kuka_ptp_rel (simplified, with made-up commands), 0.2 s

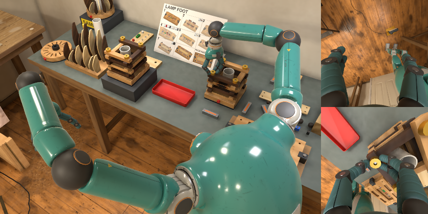R joints 110 75 -95 88 109 -85 133, 511 -324 184, -1 0 -100, -17 -99 0, 21, tips 0 -19 146, 12 19 147, -12 19 147. L joints -6 137 20 77 135 -95 94, 401 457 358, 0 -1 -100, 0 -100 1, 126, tips 0 75 145, 12 -74 147, -12 -74 147. Torso joints 471. Base. Camera -316 449 1112, 60 -34 -73, -53 -84 -5

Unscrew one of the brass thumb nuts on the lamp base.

R: PTP_REL {A1 -0.20, A2 -0.13, A3 0.11, A4 -0.41, A5 0.15, A6 -0.20, A7 0.78}
R: GRIP(3.3)
R: SET_thumb({thumb_x 0.0, thumb_y -3.5, thumb_z -1.7})
R: SET_index({index_x 0.0, index_y 6.1, index_z -0.8})
R: SET_middle({middle_x 0.0, middle_y 5.2, middle_z -0.8})
L: PTP_REL {A1 -0.21, A2 0.11, A3 0.06, A4 -0.14, A5 0.08, A6 0.04, A7 -0.08}
